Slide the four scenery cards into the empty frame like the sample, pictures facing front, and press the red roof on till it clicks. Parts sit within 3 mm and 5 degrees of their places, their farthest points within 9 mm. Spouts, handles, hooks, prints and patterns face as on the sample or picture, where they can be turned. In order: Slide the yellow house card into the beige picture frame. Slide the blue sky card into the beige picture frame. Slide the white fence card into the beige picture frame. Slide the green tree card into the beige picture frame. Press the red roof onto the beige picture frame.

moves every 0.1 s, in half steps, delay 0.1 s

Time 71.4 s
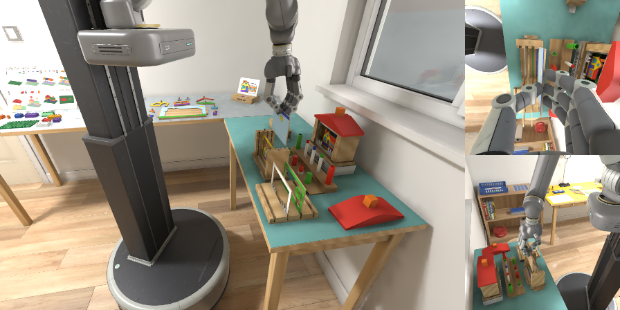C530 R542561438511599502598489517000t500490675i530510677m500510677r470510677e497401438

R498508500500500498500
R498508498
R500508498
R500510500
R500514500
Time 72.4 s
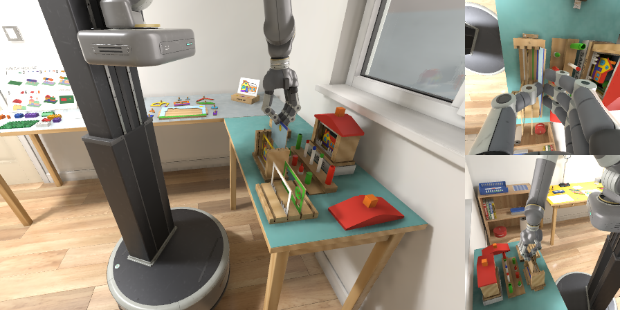C530 R542572438511599502598488517000t500490675i530510677m500510677r470510677e504408436

R500556500
R500556500
R500548500
R500540500
R500528500
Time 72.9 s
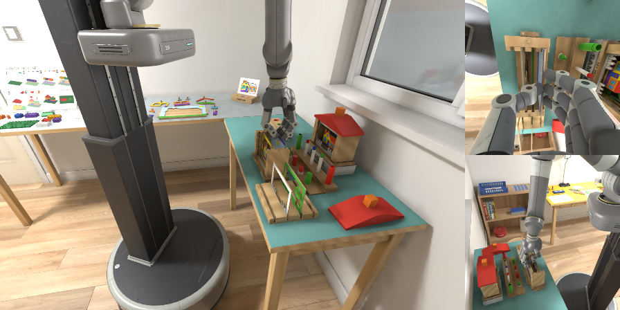C530 R542587438511599502598488517000t500490675i530510677m500510677r470510677e514420434

R500518500
R500508500
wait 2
Rt500516492i500491497m500491497r500491497
R500498500t500506498i500497499m500497499r500497499
Rt500499500i500501500m500501500r500501500
Rt500498500i500502500m500502500r500502500
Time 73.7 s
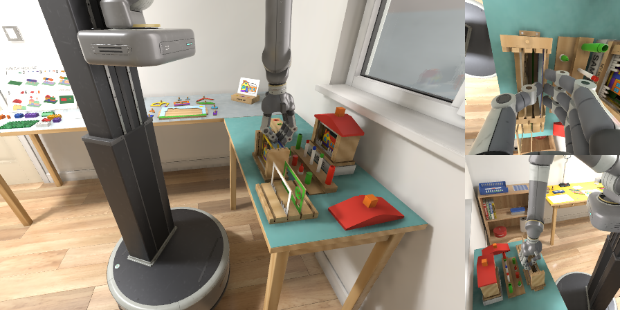C530 R542590439512599502598488517000t500489676i530510678m500510678r470510678e516424433

Rt500497500i500503500m500503500r500503500
R500496500t500496500i500504500m500504500r500504500
R500486498t500494500i500504500m500504500r500504500
R497474494
R496464478t500497500i500502500m500502500r500502500
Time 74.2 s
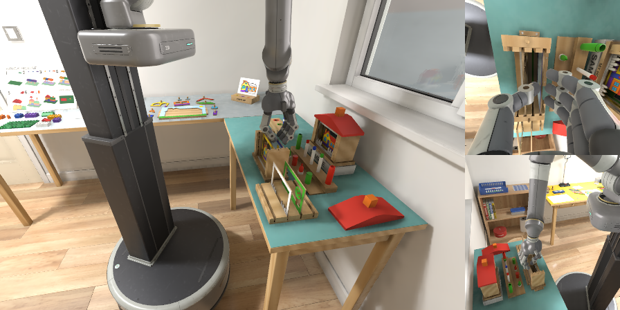C530 R542588438512599502598488517009t500483676i530515678m500515678r470515678e516423433

R496458456
R493468426
R489486403500500502500
R488496393
R488498393
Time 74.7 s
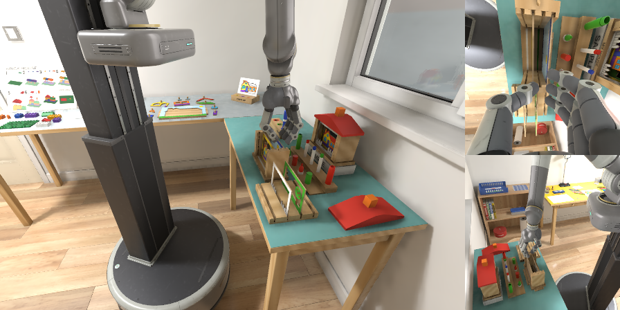C530 R540580420511599502598489517012t500481676i530517678m500517678r470517678e511415421

R488500393
R488502393500500502500
R489508399
R492514408
R492520436
